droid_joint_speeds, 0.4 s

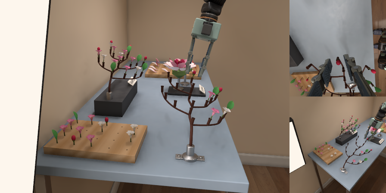R joints 55 45 -2 68 21 73 25, 436 -437 176, 21 25 -95, -98 0 -22, 35. Torso joints 403. Base. Camera 472 582 401, 14 -94 -31, -99 -15 1

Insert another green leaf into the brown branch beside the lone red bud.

[-0.07, -0.10, 0.02, -0.28, -0.08, 0.27, -0.06, 0.74, 0.000, 0.000, 0.000, 0.000]
